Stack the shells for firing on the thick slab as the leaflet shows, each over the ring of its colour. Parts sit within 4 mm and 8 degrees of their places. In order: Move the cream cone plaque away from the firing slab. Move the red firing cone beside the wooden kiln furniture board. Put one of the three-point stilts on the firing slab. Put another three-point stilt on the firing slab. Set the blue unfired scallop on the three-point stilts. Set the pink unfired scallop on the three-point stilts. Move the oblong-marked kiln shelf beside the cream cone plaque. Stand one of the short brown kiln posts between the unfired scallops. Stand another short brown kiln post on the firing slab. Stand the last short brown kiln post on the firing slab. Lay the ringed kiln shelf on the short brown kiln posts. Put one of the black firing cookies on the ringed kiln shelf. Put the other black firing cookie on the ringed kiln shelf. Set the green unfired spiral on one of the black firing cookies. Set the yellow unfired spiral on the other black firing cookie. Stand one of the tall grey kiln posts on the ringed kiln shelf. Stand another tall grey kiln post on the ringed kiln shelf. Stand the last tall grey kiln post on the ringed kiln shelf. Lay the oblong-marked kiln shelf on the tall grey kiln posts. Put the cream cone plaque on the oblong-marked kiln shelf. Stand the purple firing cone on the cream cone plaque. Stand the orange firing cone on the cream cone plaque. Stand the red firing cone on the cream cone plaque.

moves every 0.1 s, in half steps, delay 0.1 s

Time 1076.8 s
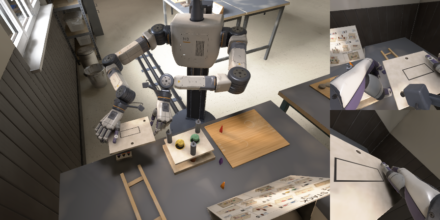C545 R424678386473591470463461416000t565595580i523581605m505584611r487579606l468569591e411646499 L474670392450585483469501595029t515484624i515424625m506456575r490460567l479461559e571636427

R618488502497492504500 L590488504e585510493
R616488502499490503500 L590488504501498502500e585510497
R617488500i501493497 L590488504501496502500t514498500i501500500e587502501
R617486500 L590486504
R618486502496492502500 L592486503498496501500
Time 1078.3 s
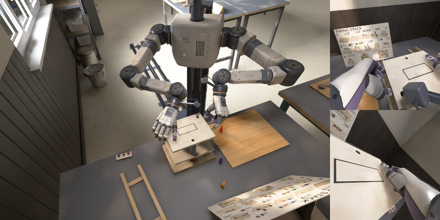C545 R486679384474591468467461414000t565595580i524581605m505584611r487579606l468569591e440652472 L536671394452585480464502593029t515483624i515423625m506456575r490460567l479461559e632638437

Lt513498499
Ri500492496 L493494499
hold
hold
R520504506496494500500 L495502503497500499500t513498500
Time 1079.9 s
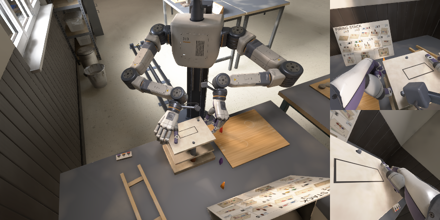C545 R487686385475591466466459415000t565595580i523580605m505584611r487579606l468569591e440656473 L537678395453586478465504593029t515483625i515423626m506456575r490460567l479461559e633641438

R506498499 L501500502
R498500496 L505502502
R491500495 L510502502t510498499
R488500494 L510502502i500500499
R486500493i500499500 Lt505498499
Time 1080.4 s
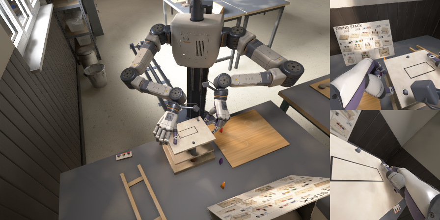C545 R486686384476591465468459415000t565595580i524576602m505584611r487579606l468569591e439656474 L539679395452585478465504594028t522483625i515424626m506456575r490460567l479461559e635641439

R487500495i500501501 Lt503499499
R490500498i499504502 Lt498500500
Ri499505502 Lt497501500i500499500
Lt495501500
Lt495501500
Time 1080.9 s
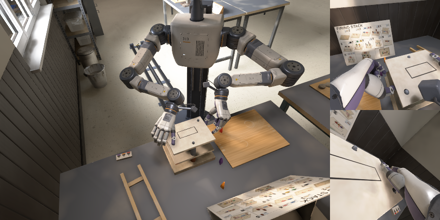C545 R484686383476590465469458415000t565595580i523579604m505584611r487579606l468569591e438656474 L539678395452585478464504593027t522482624i515424625m506456575r490460567l479461559e636641439

R500498500 Lt494501500
R500486500e498488496
R500468500e497478493
R500444500e496470491
R500428500e497464488 Lt499500500
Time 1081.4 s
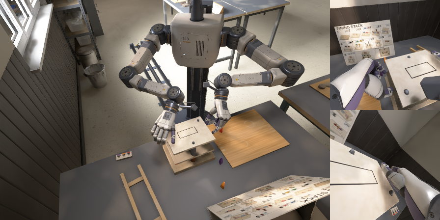C545 R484682383476590465469458415000t565595580i523580604m505584611r487579606l468569591e438654474 L539678395452585478464504593028t516483624i515423625m506456575r490460567l479461559e636641439

R500418500
R500422500
R502440499
R502458499
R500478500
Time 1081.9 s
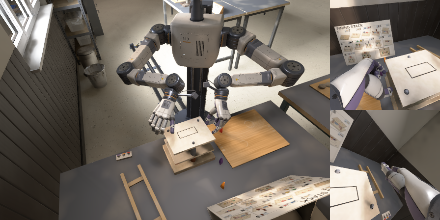C545 R484664383476590465469458415000t565595580i523580604m505584611r487579606l468569591e437646471 L539678395452585478464504593028t515483624i515423625m506456575r490460567l479461559e636641439

hold
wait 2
R500500500i500501501
Rt507491506i500503507m500501501r500499500
Rt511464523i500511516m500506506r501489496l500496499
Rt496433539i500519518m501510509r502473484l503487495
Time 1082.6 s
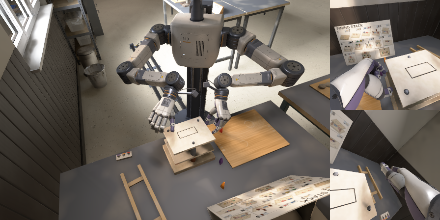C545 R484662383476590465469458415000t568592583i523582609m505585612r487578606l468569591e437644471 L539678395452585478464504593028t515483624i515423625m506456575r490460567l479461559e636641439

Rt460412539i500521512m501518512r503465473l507476484
Rt443425523i500511505m501516508r501474468l508475474
Rt456455507r501486479l509483477
Rt480477497i500501500r501497489l506494487
Rt490491497r501499494l503499494
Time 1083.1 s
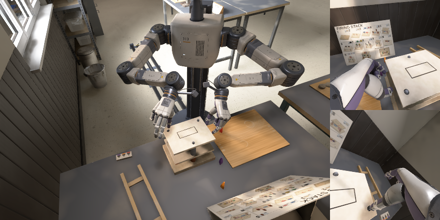C545 R484662383475590465469458415095t523494625i523604625m506605625r489541571l477539565e437644471 L539678395452585478464504593028t515483624i515423625m506456575r490460567l479461559e636641439

Rm500501500l501500496
Rr500500498l501500498
Rr500500499l500500498
Rt499504501i500497501m500497500r500500499
R489496501t500518502i500488501m500487501 L508492503
R474494501i500488501 L520482506
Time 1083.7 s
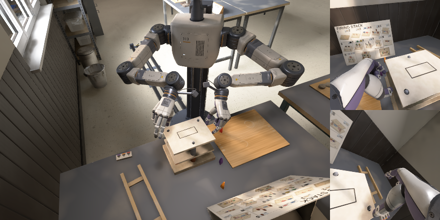C545 R484662383476590465469458415096t515488623i523605625m506606625r490540567l479539560e437644471 L539678395452585478464504593028t515483624i515423625m506456575r490460567l479461559e636641439

R454504502505490497500t500514500i500490499m500488500 L536464510502502495500e529468515
R440526500514478491500t500511499i500492499m500489499e441500543 L545448512506504488500
R419548501519472489500t500513500i500490500m500489500 L559440516509506478500
R408562502519470489500t500509500i500487500m500488500 L572444521513508472500
R403572502520470491500t500506500i500488500m500489500 L586448523513508467500
